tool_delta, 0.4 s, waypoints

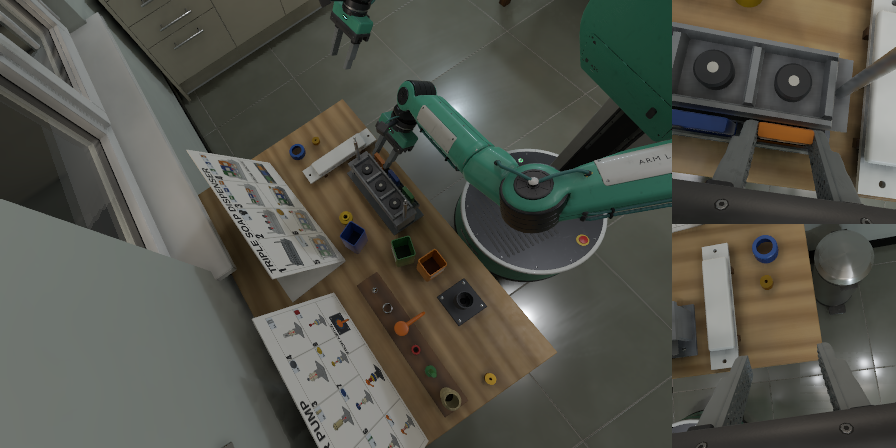R -112 732 721, -41 87 -29, -57 1 82, 55. L -17 879 486, -44 85 -28, -54 -1 84, 43. Camera 958, -16 94 31, 99 17 0

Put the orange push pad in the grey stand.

R500500500 L496500505500500500490
